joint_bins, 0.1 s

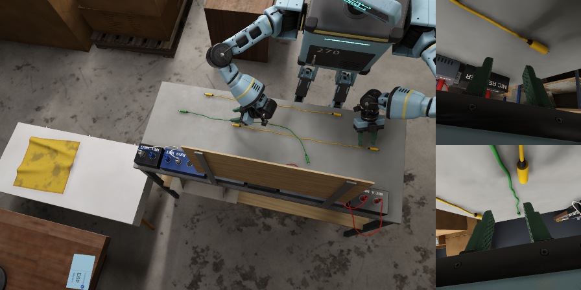R joints 111 47 -130 115 60 -104 -16, 385 -412 55, 0 -76 -64, 100 0 -1, 44. L joints 112 35 -127 136 38 -89 -46, 399 199 70, 56 22 -80, -37 93 0, 44. Torso joints 474. Base. Camera 1021 -155 1441, -31 -20 -93, -26 96 -11

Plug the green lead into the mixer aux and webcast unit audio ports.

128 128 128 128 128 128 128 101 128 128 128 128 128 128 128 103 128 128 125 128
